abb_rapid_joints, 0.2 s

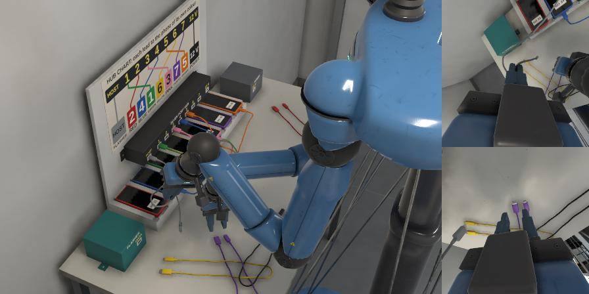R joints -44 12 89 0 -100 90, 390 81 850, 0 0 -100, -73 -69 0, 29. L joints -2 1 137 0 -111 -43, 468 203 1055, 47 -1 -88, -63 -71 -32, 3. Torso joints 737. Base. Camera -89 1056 2106, 33 -68 -66, -90 -44 1
T_ROB_R: MoveAbsJ [-43.8,11.7,88.5,-0.1,-100.1,90.4], vmax, fine, tool0;
T_ROB_R: g_MoveTo 29.3;
T_ROB_L: MoveAbsJ [-1.9,1.3,137.1,-0.1,-110.6,-43.1], vmax, fine, tool0;
T_ROB_L: g_MoveTo 3.4;
Set_torso [737.1];
Set_base [0.0,0.0,0.0];

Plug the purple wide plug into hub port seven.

T_ROB_R: MoveAbsJ [-44.1,11.7,86.7,-0.1,-98.3,90.7], vmax, fine, tool0;
T_ROB_R: g_MoveTo 24.3;
T_ROB_L: g_MoveTo 5.0;
Set_base [0.1,0.1,0.0];
